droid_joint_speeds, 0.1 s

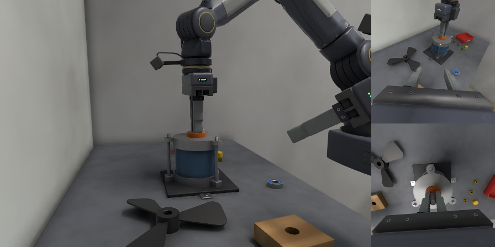R joints 10 34 6 90 -28 58 24, 509 -281 132, 0 1 -100, -24 -97 -1, 13. L joints 21 43 40 123 -42 -7 -23, 444 -36 157, 35 -77 -53, -91 -41 0, 56. Torso joints 488. Base. Camera 790 266 235, -42 -90 -15, -91 42 -1

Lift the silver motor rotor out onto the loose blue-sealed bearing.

[0.00, 0.02, 0.00, -0.05, 0.01, 0.03, -0.02, 1.00, 0.00, 0.00, 0.00, 0.00, 0.00, 0.00, 0.00, 0.49, 0.000, 0.000, 0.000, 0.00]
